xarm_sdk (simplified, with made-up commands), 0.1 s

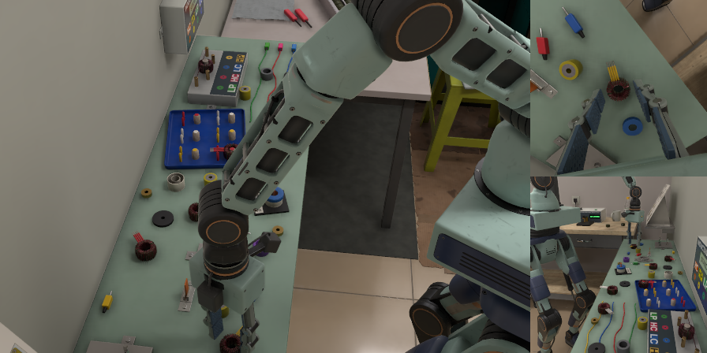R 304 390 45, 0 -1 -100, -100 -5 0, 50. Camera -100 834 933, 45 -59 -67, -79 -61 1
arm.set_servo_cartesian([303.6, 389.8, 45.2, 179.8, -0.5, -87.2])
arm.set_gripper_position(310)

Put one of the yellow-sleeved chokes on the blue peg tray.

arm.set_servo_cartesian([304.4, 390.4, 34.2, 179.9, -0.4, -87.2])
